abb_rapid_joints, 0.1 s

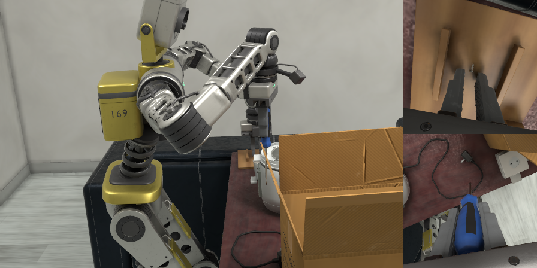R joints 117 80 -84 123 -66 115 -112, 298 -329 364, 0 0 -100, -33 -94 0, 24. L joints 81 74 -114 106 77 -60 121, 359 373 28, 0 0 -100, 100 -8 0, 15. Torso joints 395. Base. Camera 128 -1618 817, 1 94 -33, 100 -4 -7
T_ROB_R: MoveAbsJ [117.3,79.6,-83.5,122.7,-66.2,114.6,-112.2], vmax, fine, tool0;
T_ROB_R: g_MoveTo 23.9;
T_ROB_L: MoveAbsJ [80.9,73.8,-113.7,105.9,77.5,-59.7,121.4], vmax, fine, tool0;
T_ROB_L: g_MoveTo 14.8;
Set_torso [395.5];
Set_base [0.0,0.0,0.0];

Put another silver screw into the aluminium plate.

T_ROB_R: g_MoveTo 0.0;
T_ROB_L: MoveAbsJ [80.3,73.6,-113.8,105.4,77.3,-59.1,122.3], vmax, fine, tool0;
